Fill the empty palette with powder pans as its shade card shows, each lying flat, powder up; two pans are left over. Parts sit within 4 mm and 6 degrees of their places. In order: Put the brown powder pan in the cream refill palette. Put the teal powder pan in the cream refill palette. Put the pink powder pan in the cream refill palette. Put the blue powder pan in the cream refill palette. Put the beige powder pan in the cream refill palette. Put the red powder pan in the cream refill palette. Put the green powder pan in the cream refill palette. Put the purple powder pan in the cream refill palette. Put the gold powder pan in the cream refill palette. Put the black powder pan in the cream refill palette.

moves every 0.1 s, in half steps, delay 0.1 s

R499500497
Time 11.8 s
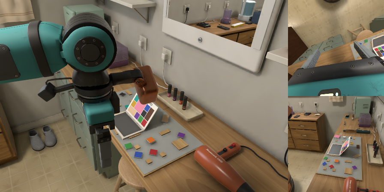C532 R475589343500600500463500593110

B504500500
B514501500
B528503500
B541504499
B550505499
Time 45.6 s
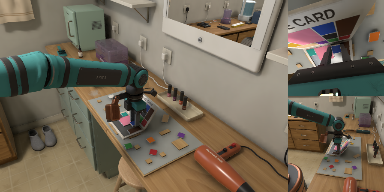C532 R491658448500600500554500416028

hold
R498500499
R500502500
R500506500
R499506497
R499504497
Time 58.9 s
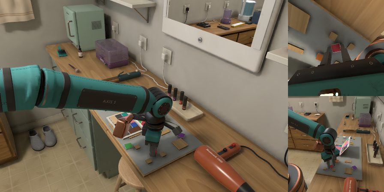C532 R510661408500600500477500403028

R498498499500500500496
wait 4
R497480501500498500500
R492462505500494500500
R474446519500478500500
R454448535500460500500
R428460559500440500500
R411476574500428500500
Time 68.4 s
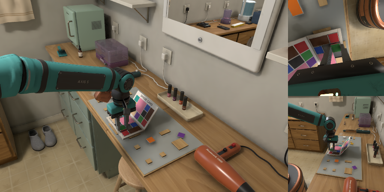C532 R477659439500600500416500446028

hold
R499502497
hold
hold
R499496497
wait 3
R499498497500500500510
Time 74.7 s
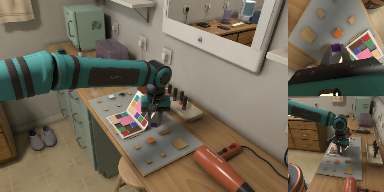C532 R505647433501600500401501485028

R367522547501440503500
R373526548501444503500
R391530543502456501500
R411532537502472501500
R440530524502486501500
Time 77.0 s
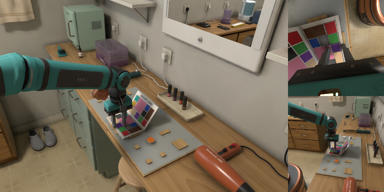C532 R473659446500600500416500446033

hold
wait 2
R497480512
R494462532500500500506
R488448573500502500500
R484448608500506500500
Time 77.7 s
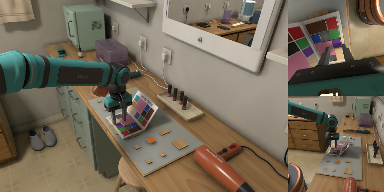C532 R473654451500600500416500446039

R489454639500510500500
R498462650500510500500
R527470649500510500500
R554478640502510501500
R577494619502510501500
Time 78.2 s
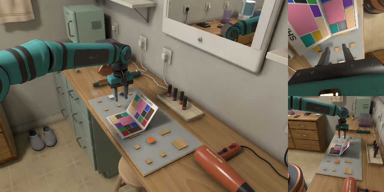C532 R476646485500600499412500453039

R583510594502508501500
R563524561
R540530534
R516524512
R505512503
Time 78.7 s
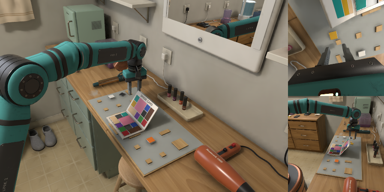C532 R489651499499600500410499456039

R498504499501500498500
hold
hold
hold
R508514484
R515530469
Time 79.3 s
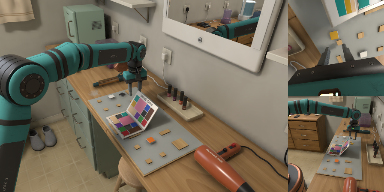C532 R489652499500600500410500456039

R517540461
R512536465
R506524475
R501512487
R500504496
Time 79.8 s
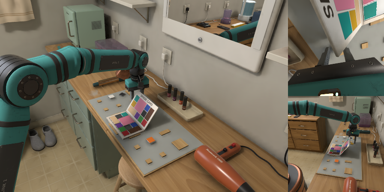C532 R492660493500600500410500456039

R499502497
R499502497
hold
hold
R499496497500500500485
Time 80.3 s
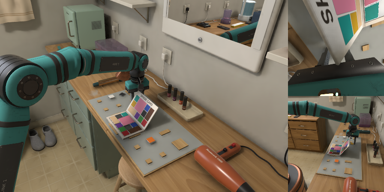C532 R492661492500600500410500456039

hold
hold
hold
hold
R498496499500500500496
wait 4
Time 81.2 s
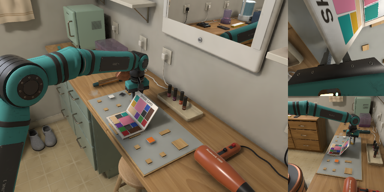C532 R492661492500600500410500456028

hold
R498478496
R488460493
R465444481500498500500
R437444465500494500500
R409460446500490500500
R399478428500488500500
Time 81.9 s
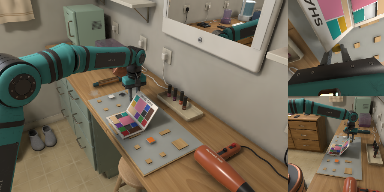C532 R484652489500600500411500454028

R419494407500488500500
R451502394500490500500
R482512397502492501500
R500522413499494502500
R507528443
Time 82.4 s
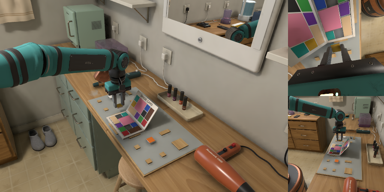C532 R471652467500600501415501447028

R505528470
R502518489500500500500
R500508496
hold
R499498497
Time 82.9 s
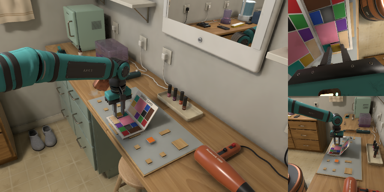C532 R472658462500600500416500446028

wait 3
R498500499
R498502499
R498506499
R499506497
R499504497
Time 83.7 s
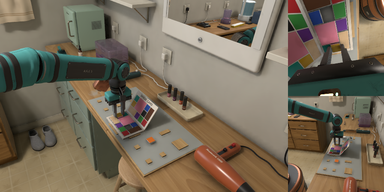C532 R471659462500600500416500446028

hold
hold
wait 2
R498498499500500500510
R498498499500500500505
hold
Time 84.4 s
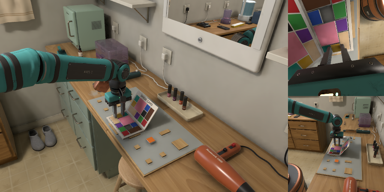C532 R471659462500600500416500446036

hold
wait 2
R499480509500502500500
R500464523500508500506
R500458557500532500500
R500464587500558500500
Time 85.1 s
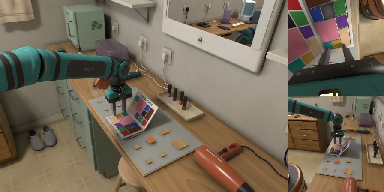C532 R472654469500600500410500457039

R499474619500584500500
R497482637501600498500
R497488644501608498500
R499494638501604498500
R499504619503586499500
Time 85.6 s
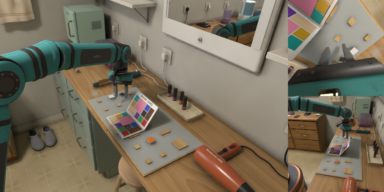C532 R472651498500600499404500527039

R499512596503564499500
R498520564503538499500
R498524537501518498500
R498520515
R497510505
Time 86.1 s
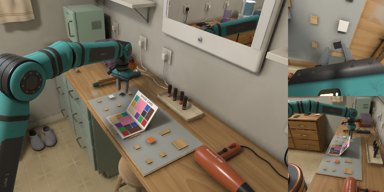C532 R472656513500600500417501555039

hold
hold
hold
R497504498
R496510500
R494516501
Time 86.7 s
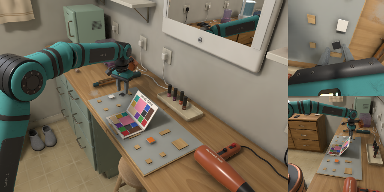C532 R471657513501600500416500555039

R497516501
R498514499
R499508497
hold
hold
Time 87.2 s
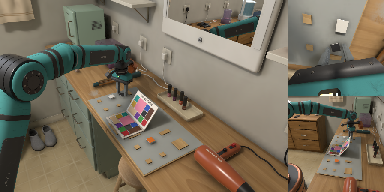C532 R471661513501600500416501555039

R498496499500498500485
hold
hold
hold
R499496497502500501496
hold
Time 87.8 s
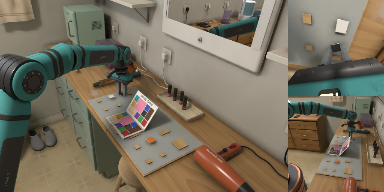C532 R471661513500600500416501554028

hold
hold
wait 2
R499478494
R498460485500496500500
R495444455500484500500
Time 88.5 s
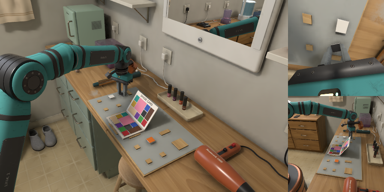C532 R471659513500600500416500554028

R494446423500468500500
R494458388500450500500
R495476368500438500500
R504492357500430500500
R513498358500428500500
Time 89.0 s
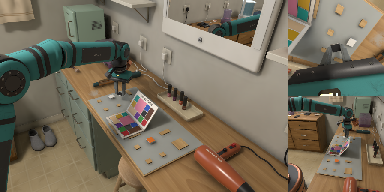C532 R470651488500600501401500516028

R528500357498428499500
R537498361498428499500
R544500365498428499500
R547504371497434501500
R544512388497448501500
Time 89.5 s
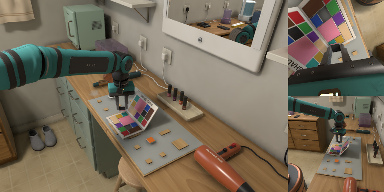C532 R477651460500600501407501465028

R537518410498466499500
R524524442
R514524466500494500500
R505518484
R503510492
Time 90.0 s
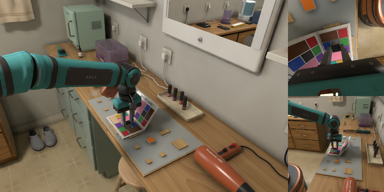C532 R483657444500600500416500446028

R500502496
hold
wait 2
R498500499
R498502499
R498506499
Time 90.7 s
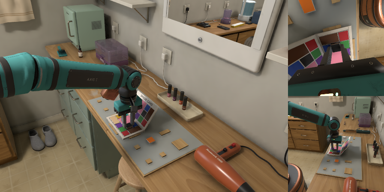C532 R484658443500600500416500446028

R499506497
R499504497
hold
hold
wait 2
R498498499500500500510
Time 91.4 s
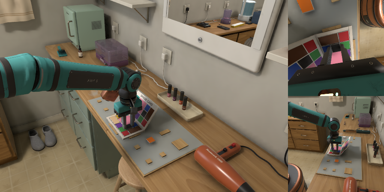C532 R484659443500600500416500446028

R498498499500500500505
hold
hold
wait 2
R499476497
R499448494500500500540
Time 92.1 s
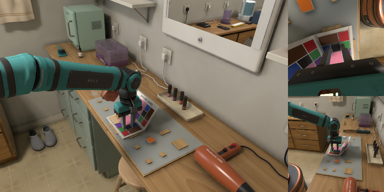C532 R484657443500600500416500446033

R495408490500500500540
R488384481500500500540
R484378476500500500540
R484388473500500500525
R486416477
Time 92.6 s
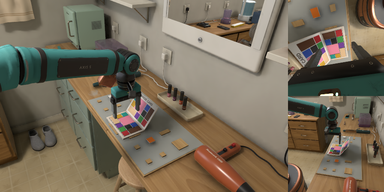C532 R481635440500600500416500446100

R490442482
R493470489
R495486492
hold
R498496496
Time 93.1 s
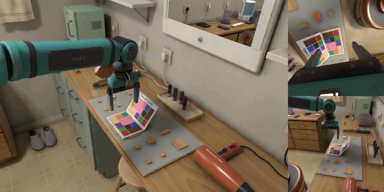C532 R480627437500600500416500446100

hold
hold
hold
hold
hold
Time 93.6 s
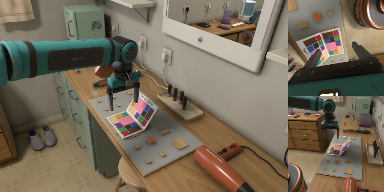C532 R480627437500600500416500446100

hold
hold
